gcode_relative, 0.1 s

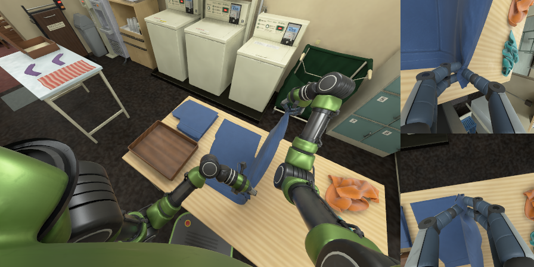R 697 -298 1093, 28 -19 -94, -41 -91 6, 0, tips 0 -14 143, 12 0 145, -12 1 145. L 303 -153 964, 2 -56 -83, -28 -80 53, 0, tips 0 -2 143, 12 -18 146, -12 -19 145. Base. Head 14 54. Camera 115 6 1604, 56 15 -82, 25 -97 -1

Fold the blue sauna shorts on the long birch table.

G4 P0
